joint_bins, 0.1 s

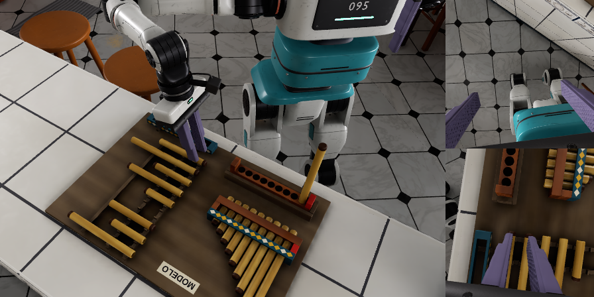R joints 114 97 -102 118 -81 89 154, 356 -412 995, 15 18 -97, 76 -66 0, 23. L joints 138 32 -91 110 -43 98 -98, 289 97 1200, 0 0 -100, 0 -100 0, 128. Torso joints 372. Base. Camera 894 -470 1668, -62 14 -77, 17 98 4

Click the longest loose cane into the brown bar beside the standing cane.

123 122 129 125 117 144 129 46 128 128 128 128 128 128 128 255 128 128 128 128
